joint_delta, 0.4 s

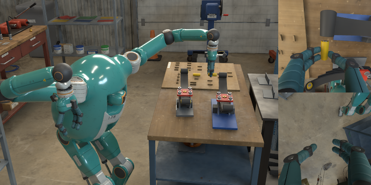R joints 115 136 -63 122 121 -108 -71, 267 -460 233, 0 0 -100, 0 100 0, 40, tips 0 -29 145, 12 28 146, -12 28 146. L joints 90 106 -56 86 -76 98 -60, 457 531 157, -1 0 -100, 39 -92 0, 15, tips 0 16 145, 12 -16 146, -12 -16 146. Torso joints 385. Base. Camera 1116 -1247 886, -50 76 -41, 84 54 -4

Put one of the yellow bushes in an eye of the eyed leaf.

R500500500500500500500501t500500500i500500500m500500500 L500500502508496491508485t500490496i500506498m500508497 B500500500
